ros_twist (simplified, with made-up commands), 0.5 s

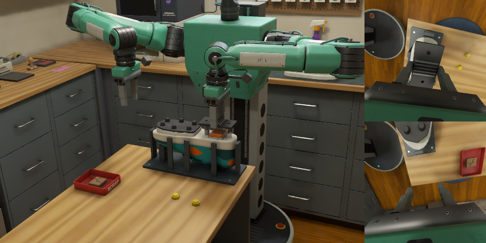R 533 -163 1073, 0 1 -100, 100 9 0, 58. L 507 155 1036, 1 0 -100, 100 9 1, 57. Base. Camera 1653 692 1547, -80 -47 -37, -49 87 -4

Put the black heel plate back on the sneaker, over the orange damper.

right_twist: {linear: {x: 0.001, y: 0.000, z: 0.000}, angular: {x: 0.00, y: 0.00, z: 0.00}}
right_gripper: {position: 0.058}
left_twist: {linear: {x: -0.007, y: -0.001, z: -0.014}, angular: {x: 0.00, y: 0.00, z: 0.00}}
left_gripper: {position: 0.047}
cmd_vel: {linear: {x: 0.000, y: 0.000}, angular: {z: 0.000}}
